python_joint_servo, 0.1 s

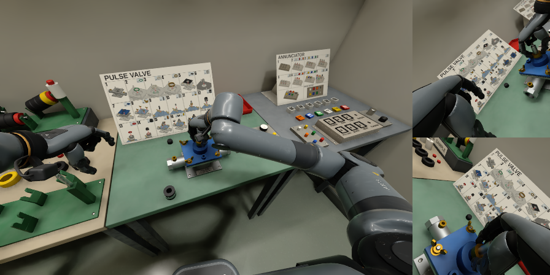R joints 45 49 -46 131 43 -81 44, 514 -39 135, 4 -2 -100, 85 53 3, 24, tips 17 28 123, 25 68 124, 6 69 124, -14 43 56. L joints 69 133 -65 142 -80 32 -159, 418 241 219, 19 -5 -98, -95 24 -20, 46, tips 17 -4 124, 27 -89 125, 6 -44 75, -13 -40 66. Torso joints 627. Base. Head -8 45. Camera 131 -11 535, 70 -10 -71, -14 -99 0
right.servo_j([0.779, 0.862, -0.796, 2.278, 0.756, -1.411, 0.762])
right.gripper.move(0.024)
right.move_thumb(0.017, 0.028, 0.123)
right.move_index(0.025, 0.068, 0.124)
right.move_middle(0.006, 0.069, 0.124)
right.move_ring(-0.014, 0.043, 0.056)
left.servo_j([1.202, 2.323, -1.137, 2.472, -1.398, 0.558, -2.770])
left.gripper.move(0.046)
left.move_thumb(0.017, -0.004, 0.124)
left.move_index(0.027, -0.089, 0.125)
left.move_middle(0.006, -0.044, 0.075)
left.move_ring(-0.013, -0.040, 0.066)
torso.move(0.627)
base.move(0.000, 0.000, 0.000)
head.move(-0.139, 0.785)

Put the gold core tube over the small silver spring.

right.servo_j([0.829, 0.726, -0.897, 2.256, 0.503, -1.731, 1.228])
right.gripper.move(0.009)
right.move_thumb(0.018, 0.047, 0.118)
right.move_index(0.024, 0.059, 0.122)
right.move_middle(0.006, 0.058, 0.120)
right.move_ring(-0.013, 0.043, 0.056)
left.servo_j([1.201, 2.322, -1.136, 2.472, -1.399, 0.558, -2.768])
left.move_thumb(0.017, -0.003, 0.124)
left.move_index(0.028, -0.089, 0.125)
head.move(-0.140, 0.785)
